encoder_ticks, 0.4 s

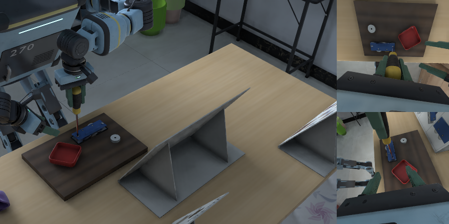R joints 108 65 -81 116 117 -58 -49, 454 -176 926, 0 70 -71, 100 0 0, 70. L joints 129 3 -88 88 -80 93 74, 453 -67 971, 0 0 -100, -20 -98 0, 29. Torso joints 371. Base. Camera 1439 -730 1895, -52 58 -63, 70 71 8
3279,2785,1126,3366,3377,1388,1494,70,3521,2078,1045,3046,1133,3101,2890,29,371,0,0,2048

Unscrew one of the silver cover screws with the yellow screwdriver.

3277,2784,1125,3364,3376,1389,1492,70,3543,2078,1012,3042,1162,3072,3458,0,372,0,0,2048
